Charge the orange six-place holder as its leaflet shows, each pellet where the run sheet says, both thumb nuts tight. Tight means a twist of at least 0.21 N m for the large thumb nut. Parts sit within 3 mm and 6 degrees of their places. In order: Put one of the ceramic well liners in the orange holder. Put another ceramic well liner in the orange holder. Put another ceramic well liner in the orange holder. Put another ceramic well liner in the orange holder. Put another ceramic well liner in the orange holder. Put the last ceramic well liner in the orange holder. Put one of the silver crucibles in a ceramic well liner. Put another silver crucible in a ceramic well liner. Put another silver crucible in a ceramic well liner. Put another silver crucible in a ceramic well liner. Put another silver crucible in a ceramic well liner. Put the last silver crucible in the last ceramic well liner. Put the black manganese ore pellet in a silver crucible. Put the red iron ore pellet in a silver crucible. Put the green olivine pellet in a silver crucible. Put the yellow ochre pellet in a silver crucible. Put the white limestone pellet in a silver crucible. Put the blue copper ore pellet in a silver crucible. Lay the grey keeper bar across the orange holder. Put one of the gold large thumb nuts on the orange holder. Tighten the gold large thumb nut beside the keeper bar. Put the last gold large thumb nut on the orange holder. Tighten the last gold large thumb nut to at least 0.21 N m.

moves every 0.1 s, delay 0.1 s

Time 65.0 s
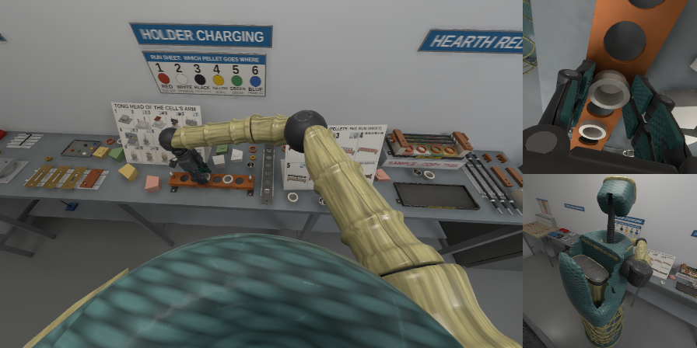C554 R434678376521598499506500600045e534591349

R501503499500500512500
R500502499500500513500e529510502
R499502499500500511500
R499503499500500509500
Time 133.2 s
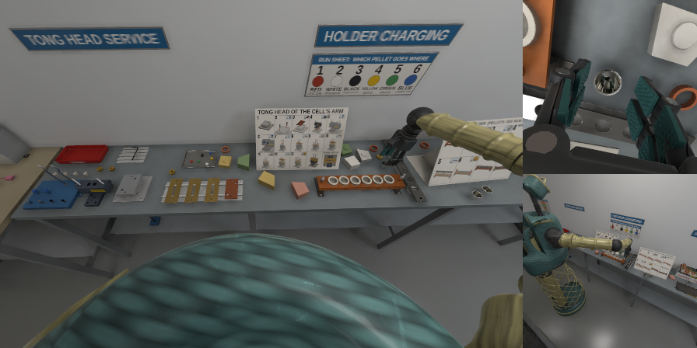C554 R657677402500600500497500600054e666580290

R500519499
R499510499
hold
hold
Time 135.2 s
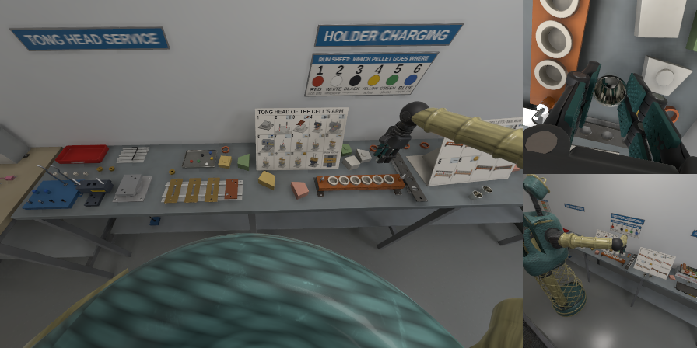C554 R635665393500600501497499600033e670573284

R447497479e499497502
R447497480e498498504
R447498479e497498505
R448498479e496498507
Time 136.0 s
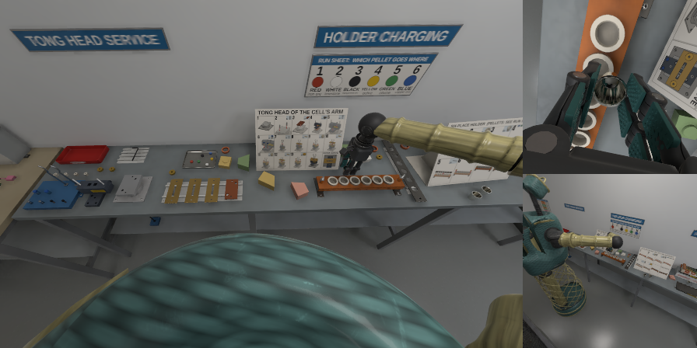C554 R591665375500600501497500600033e666572290

R471510489
R484512493
R493508497
hold
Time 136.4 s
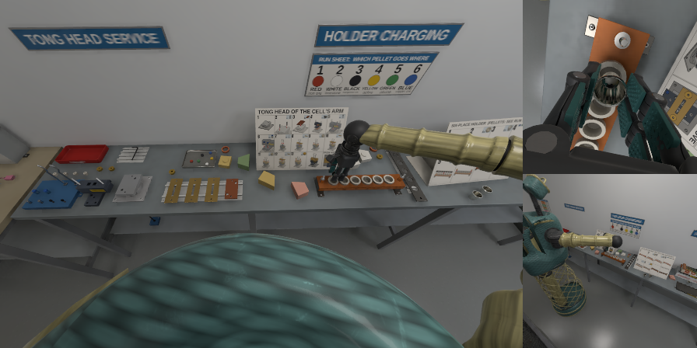C554 R582669372500600500497500600033e664573294

hold
hold
R500501500
R501504500
R501505500
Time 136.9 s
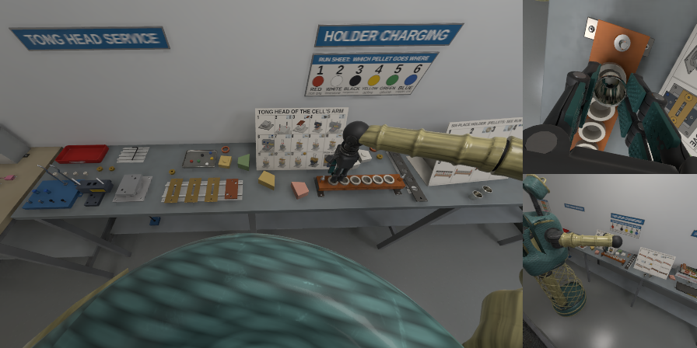C554 R582670372500600500497500600033e664573294

R501505500
R500505499
R499505499
R499505500e499505501
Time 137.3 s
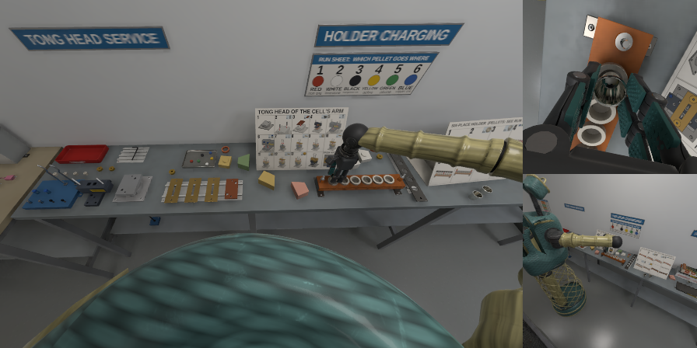C554 R583672372500600500497500600033e664574294

R500505500e500505500
R500506500e499504501
R500505500e499504501
R499504500
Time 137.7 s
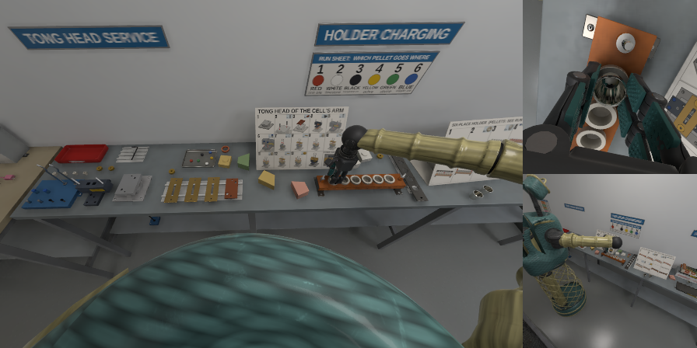C554 R583674372500600500497500600033e663576295

R499506500
R500504500
hold
hold
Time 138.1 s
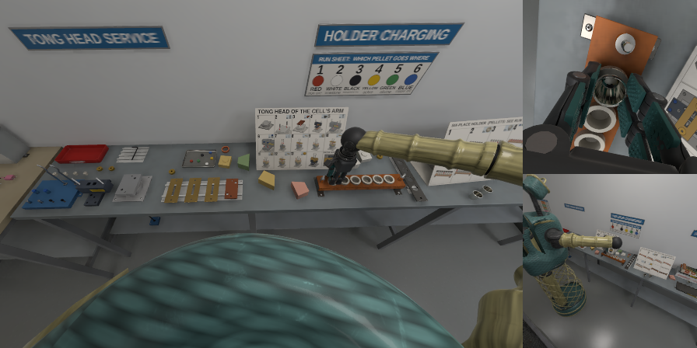C554 R583676372500600500497500600033e663576295

R500500500
hold
hold
hold
R499500500500500500516
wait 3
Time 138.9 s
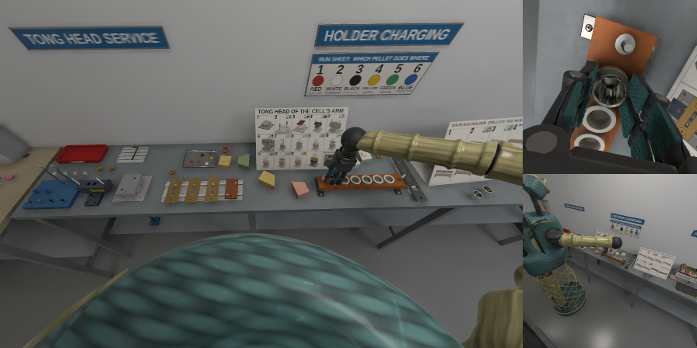C554 R582676372500600500497500600049e663576295

R500496500
R500488499
R500476499
R501463498500501500500e505485492
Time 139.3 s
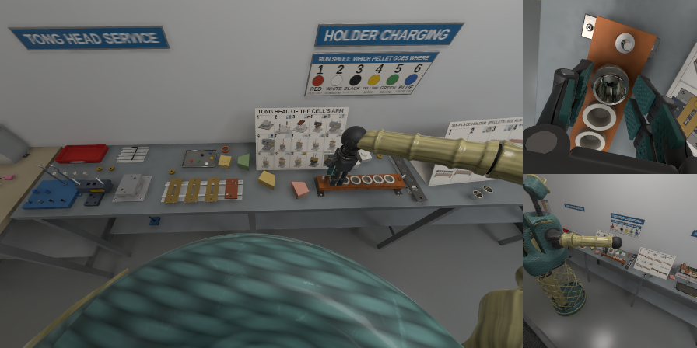C554 R583672372500600500497500600049e664573294

R502454495500503500500e507483488
R504451491500505499500e508479486
R505451486499506500500e510478481
R507453482499506500500e510480479
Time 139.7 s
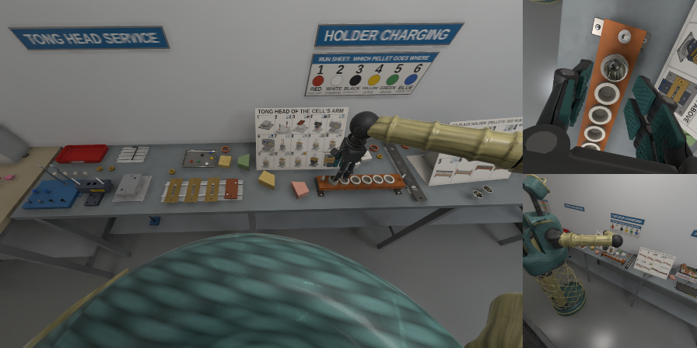C554 R584654369500600501502499600049e668565287

R510455478499507500500e512483474
R511455476499507500500e513481471
R511459474499506500500e512487471
R511460474499506500500
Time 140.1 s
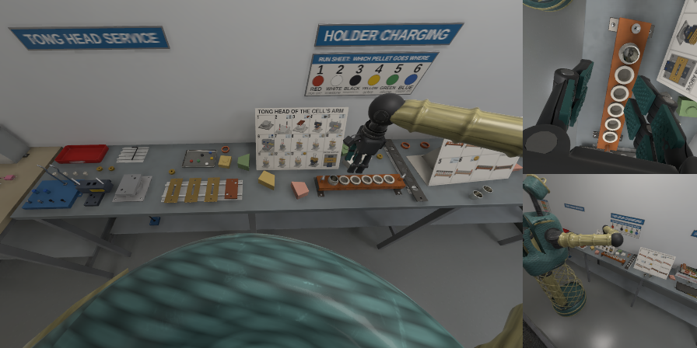C554 R588633359500600501512500599049e673557275

R510464477499506500500
R508472482499505499500
R505481488499503499500
R502491495
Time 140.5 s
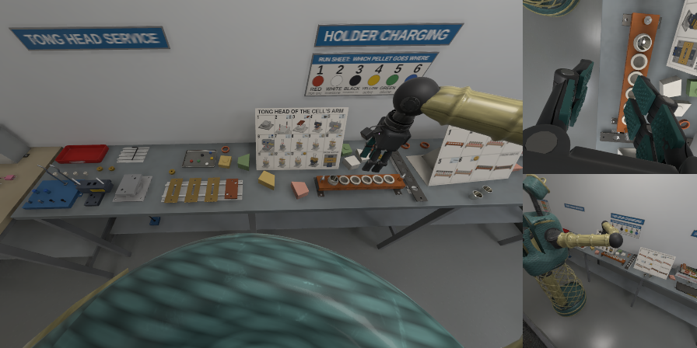C554 R592620350500600501519499598049e676553265

hold
hold
hold
hold
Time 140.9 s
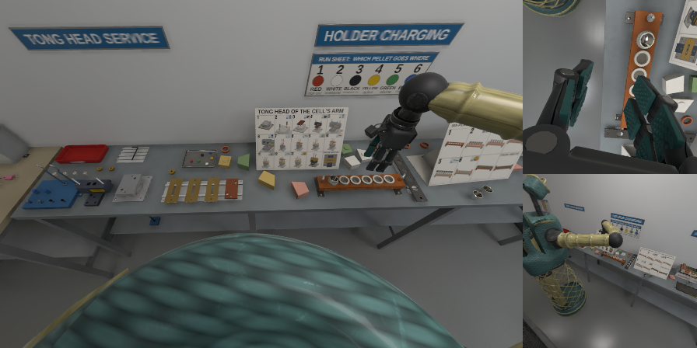C554 R593619349500600500519500598049e676553265

Re499490499
Re497479498
Re495474499
Re494472499
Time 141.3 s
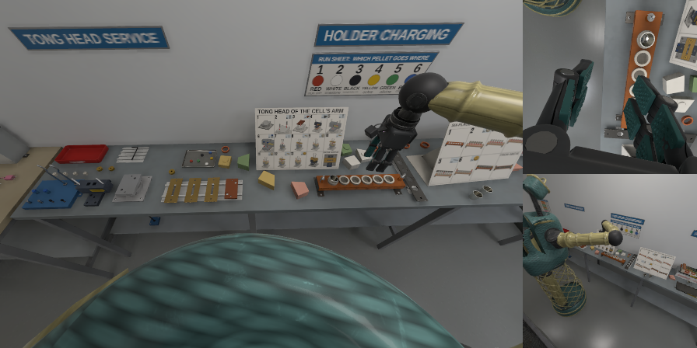C554 R593619349500600500519500598049e675545265

Re493470499
R500499500e493471498
R500499500500501500500e491472500
R500499500e490470499
